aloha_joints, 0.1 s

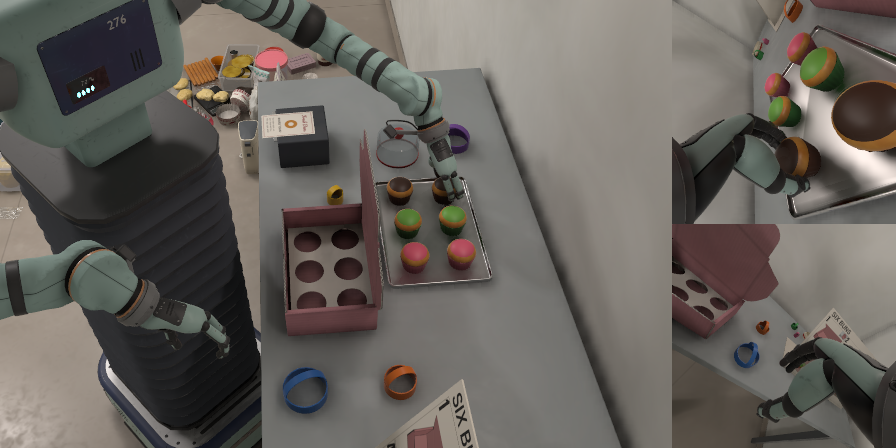R joints 53 65 -68 120 58 -53 56, 435 -148 1011, 6 5 -100, 80 60 7, 55, tips 13 5 105, 18 73 106, 3 73 106. L joints -3 46 -1 86 69 -52 -22, 408 486 858, 9 22 -97, -92 40 1, 46, tips 13 -7 105, 18 -66 105, 4 -65 105. Torso joints 378. Base. Camera 969 -377 1880, -48 46 -75, 71 71 -2
[-0.045, 0.811, -0.015, 1.493, 1.198, -0.904, -0.382, 0.57, 0.013, -0.007, 0.105, 0.018, -0.066, 0.105, 0.004, -0.065, 0.105, 0.920, 1.126, -1.188, 2.087, 1.020, -0.923, 0.982, 0.68, 0.013, 0.005, 0.105, 0.018, 0.073, 0.106, 0.003, 0.073, 0.106, 0.378, 0.000, 0.000, 0.000]

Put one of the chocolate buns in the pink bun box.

[-0.069, 0.861, 0.008, 1.583, 1.217, -0.963, -0.295, 0.37, 0.013, -0.014, 0.105, 0.018, -0.062, 0.105, 0.004, -0.063, 0.104, 0.919, 1.126, -1.188, 2.089, 1.019, -0.924, 0.983, 0.69, 0.013, 0.005, 0.105, 0.018, 0.073, 0.106, 0.004, 0.073, 0.106, 0.378, 0.000, 0.000, 0.000]
